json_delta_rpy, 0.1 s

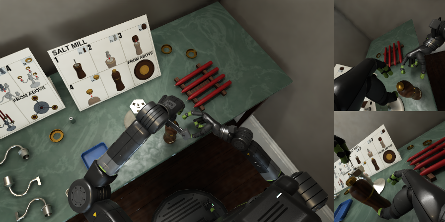R 422 -123 88, 32 88 -35, 94 -34 0, 72, tips 15 3 124, 24 90 125, 6 90 125, -10 40 66, -21 39 60. L 442 -52 224, 1 -3 -100, -45 89 -3, 43, tips 15 -18 125, 23 -76 126, 6 -76 125, -10 -40 66, -21 -39 60. Base. Camera 170 187 1055, 33 -25 -91, -50 -86 6

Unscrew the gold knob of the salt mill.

{"right": {"position": {"x": -0.1, "y": 3.9, "z": -2.7}}, "left": {"position": {"x": -0.2, "y": -0.7, "z": -4.0}, "rotation": {"roll": 0.3, "pitch": -0.4, "yaw": -0.3}}}
